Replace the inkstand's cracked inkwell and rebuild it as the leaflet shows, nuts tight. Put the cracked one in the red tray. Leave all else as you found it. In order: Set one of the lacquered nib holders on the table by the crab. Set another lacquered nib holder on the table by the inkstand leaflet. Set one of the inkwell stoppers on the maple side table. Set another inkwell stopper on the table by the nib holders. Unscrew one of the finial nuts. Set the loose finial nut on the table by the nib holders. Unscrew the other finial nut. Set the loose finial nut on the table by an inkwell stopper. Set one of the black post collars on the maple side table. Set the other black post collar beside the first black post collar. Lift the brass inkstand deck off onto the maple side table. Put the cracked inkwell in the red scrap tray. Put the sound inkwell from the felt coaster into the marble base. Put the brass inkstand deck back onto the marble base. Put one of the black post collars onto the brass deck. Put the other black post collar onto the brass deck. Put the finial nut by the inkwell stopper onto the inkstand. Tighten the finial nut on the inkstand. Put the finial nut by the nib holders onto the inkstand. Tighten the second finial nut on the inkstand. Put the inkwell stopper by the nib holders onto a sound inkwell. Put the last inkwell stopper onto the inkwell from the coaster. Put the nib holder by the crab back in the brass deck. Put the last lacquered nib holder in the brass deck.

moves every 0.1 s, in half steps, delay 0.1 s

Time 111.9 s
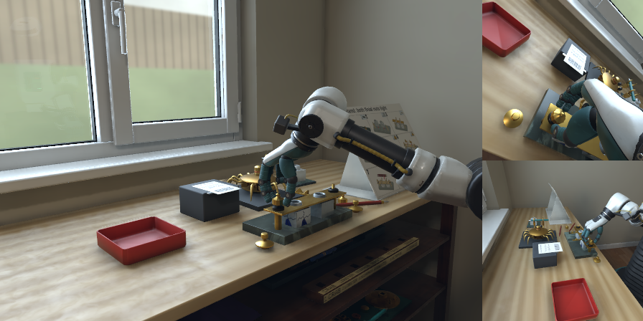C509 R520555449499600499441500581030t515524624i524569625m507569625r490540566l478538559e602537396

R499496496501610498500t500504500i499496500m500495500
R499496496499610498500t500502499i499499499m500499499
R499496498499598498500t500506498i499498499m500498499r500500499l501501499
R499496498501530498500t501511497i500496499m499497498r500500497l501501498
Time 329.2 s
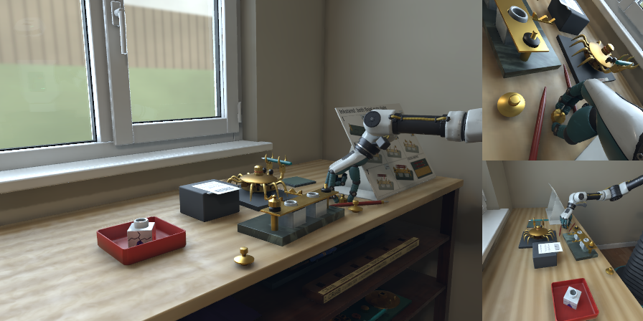C509 R571573512500600500401500513020t515528624i523565625m506563625r490540566l479539559e646514450

R501494498t501509498i500495499r500500497l501500497
R499478496t500508498r500500497l501501497
R496458491502496499500r500500497
R485440475502488499500r500500497l500500498
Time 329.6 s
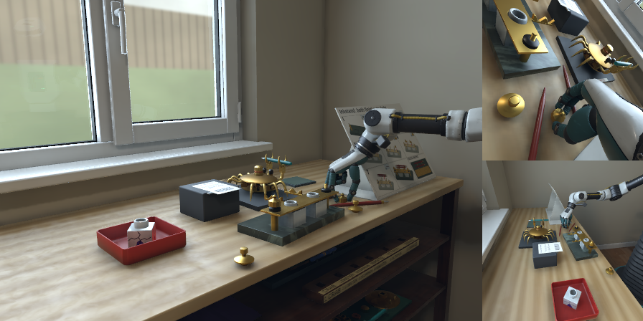C509 R570571512500600500401500512019t515529624i524564626m506562625r490540561l479539555e646514451

R475432459500480500500r500500497l500500498
R465426445500476500500
R457422439500472500500t501509498m500495499r500501498l500501498
R457424437500472500500t501511497i499494498m500495498
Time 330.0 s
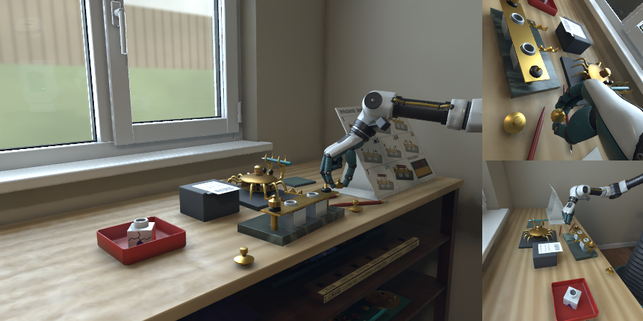C509 R565559504500600501400500499019t515529624i524564626m506562625r491540558l479540553e648511452

R454426434498470501500t501512497i499493498m500494498l500501499
R454442434498472501500r499501499l500501499
R457462437500476500500
R467496451500480500500t502512497r499501499
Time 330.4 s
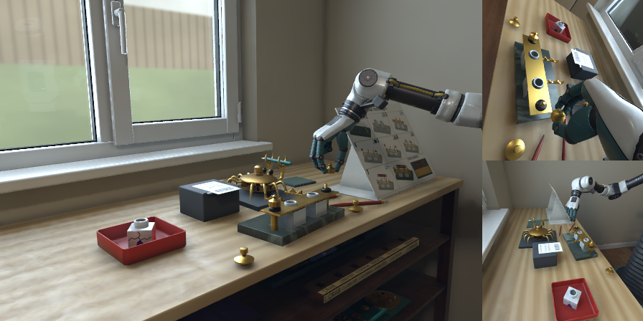C509 R556546492500600500402500479018t515529624i524564625m506561625r490541557l478541551e643511453

R479524468500482500500
R492526484
Rr500502499
hold
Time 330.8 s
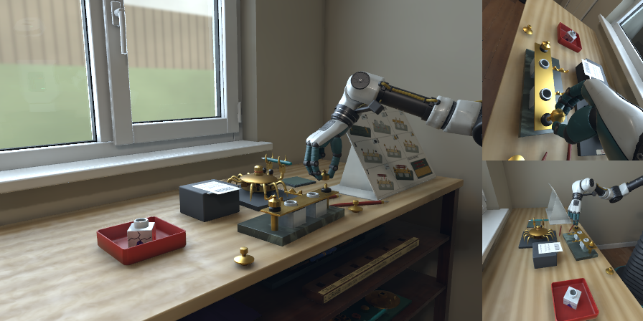C509 R552550486500600500405500470018t515529624i524564625m506561625r490542556l478541551e637515449

hold
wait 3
R502494499
hold
hold
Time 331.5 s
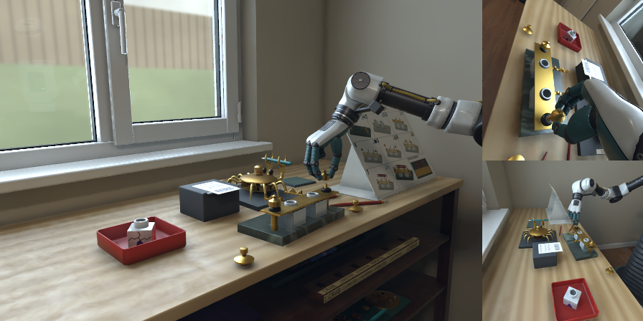C509 R552550486500600500405500470018t515529624i524564625m506561625r490543556l478541551e637515449

hold
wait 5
R504498493
R506502490
R506504492
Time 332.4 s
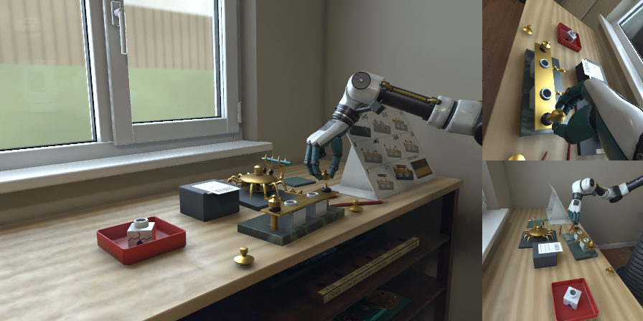C509 R552550486500600500405500470018t515529624i524564625m506561625r490543556l478541551e637515449

R503506497
R501508498
R501510498
R501510498
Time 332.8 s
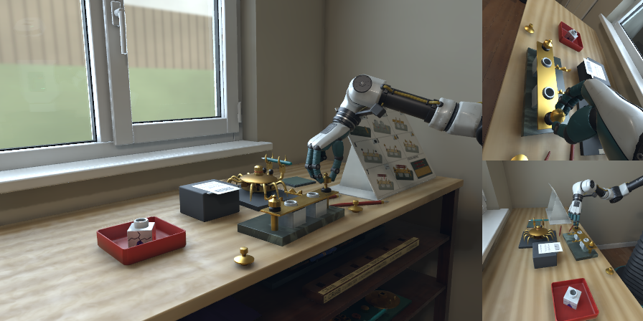C509 R553552486500600500405500470018t515529624i524564625m506561625r490543556l478541551e638516449

R501508498
hold
Rm500496499
R501498498
hold
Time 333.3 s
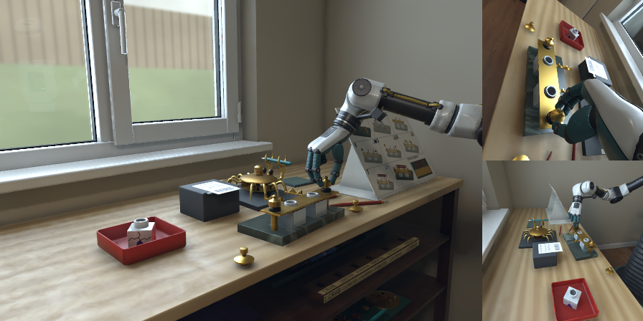C509 R553554486500600500405500470018t516530624i524564625m507561625r490543556l478541551e638516448

hold
R501498498500536500500
R503498497500574500500
R503498497500596500500
R503498497500600500500t501510497i498493498m500497499
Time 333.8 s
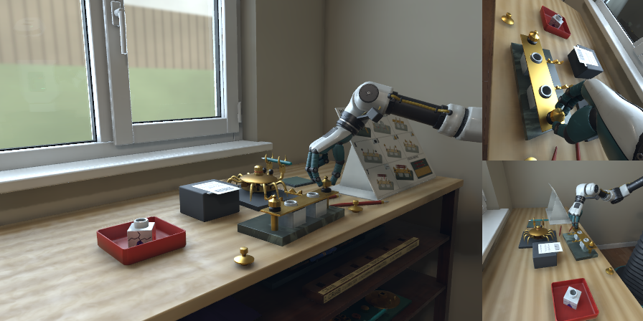C509 R553554486500600500400500501017t515530624i525564625m507561625r490543556l478541551e643518447

R503498495501604502500
R503498495501610502500t501509498
R501498496500614500500t501510498
R501498496500614500500t502511497
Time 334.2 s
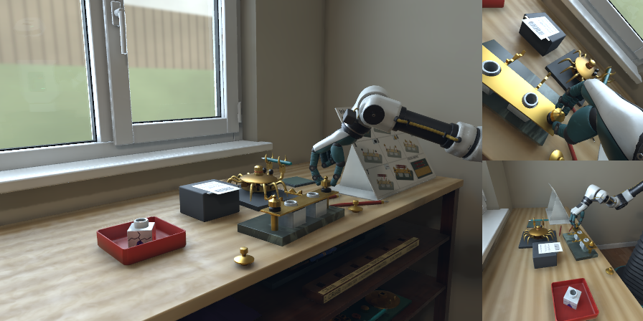C509 R554554486499600500424500566018t515529624i524564625m507561625r490543556l478541551e643528437

R501498496501614498500
R501498496501614498500
R501498496501614498500
R501498496502616499500t502509498i499495499m500498499
